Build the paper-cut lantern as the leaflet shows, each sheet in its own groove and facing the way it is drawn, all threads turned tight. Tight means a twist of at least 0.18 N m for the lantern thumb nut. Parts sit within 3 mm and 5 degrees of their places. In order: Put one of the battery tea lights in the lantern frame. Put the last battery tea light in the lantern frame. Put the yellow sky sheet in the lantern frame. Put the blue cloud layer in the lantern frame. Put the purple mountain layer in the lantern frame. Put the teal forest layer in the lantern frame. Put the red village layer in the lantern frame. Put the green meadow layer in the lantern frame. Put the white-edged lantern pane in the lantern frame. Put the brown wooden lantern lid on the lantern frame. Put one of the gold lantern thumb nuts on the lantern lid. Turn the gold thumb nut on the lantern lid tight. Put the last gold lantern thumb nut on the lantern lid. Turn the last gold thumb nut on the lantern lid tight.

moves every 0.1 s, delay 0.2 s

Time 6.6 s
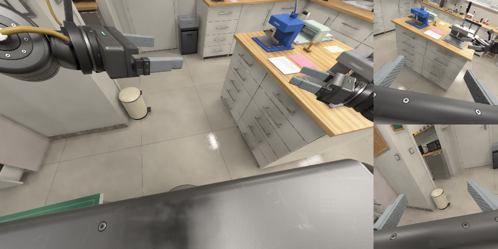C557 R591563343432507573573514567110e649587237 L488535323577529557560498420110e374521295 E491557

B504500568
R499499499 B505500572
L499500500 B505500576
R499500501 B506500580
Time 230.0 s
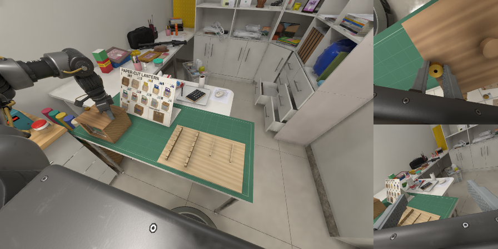C550 R631565286473507596596514526110e634589165 L397624371500600500459500591024e370540319 E518549

L500500500500561500500
L500500500501562500500
L500500500501562500500
L500500500501562500500
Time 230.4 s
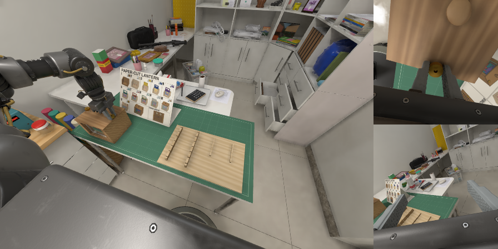C550 R631565286473507596596514526110e634589165 L397624371500600500527500596024e370539319 E518549

L500500500500562500500e501495500
L500500500500561500500
L500500500500561500500
L500500500500562500500
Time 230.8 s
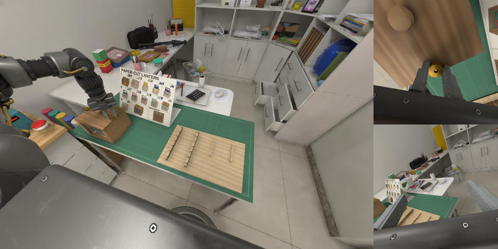C550 R631565286473507596596514526110e634589165 L397624371500600500588500547024e370538319 E518549

L500500500500562500500e501494500
L500500500500562500500
L500500500500558500500
L499500500500540500500
